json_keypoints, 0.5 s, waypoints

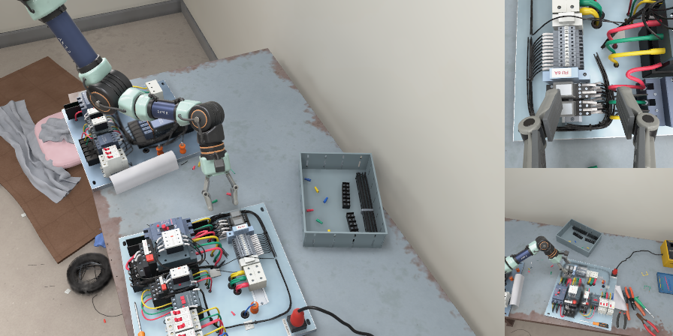R 450 346 892, 60 -1 -80, 0 -100 1, 56. Base. Camera 1247 176 1943, -63 20 -75, 29 96 1
{"arm": {"points": [379.0, 347.2, 988.7, 450.4, 384.3, 892.0, 450.5, 308.6, 892.6]}, "base": [0.0, 0.0, 0.000]}

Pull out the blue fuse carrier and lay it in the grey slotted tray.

{"arm": {"points": [383.3, 378.8, 993.5, 451.0, 420.2, 895.0, 452.5, 340.2, 894.8]}}
